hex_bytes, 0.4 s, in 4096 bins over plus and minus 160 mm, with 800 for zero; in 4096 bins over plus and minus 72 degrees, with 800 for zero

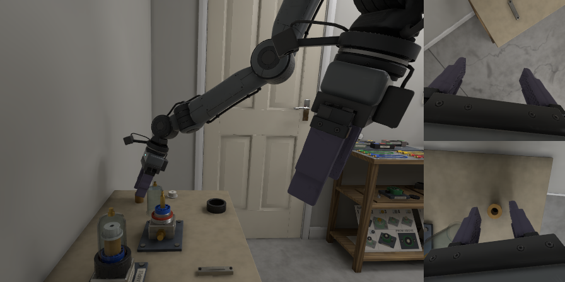R -211 302 737, -35 93 -13, -34 0 94, 50. L 129 91 279, -20 97 15, 61 0 79, 94. Base. Camera 344, 1 19 98, 100 -4 0

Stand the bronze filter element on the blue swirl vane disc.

7CB8018A0800800800C3E800800800800800800000800800800
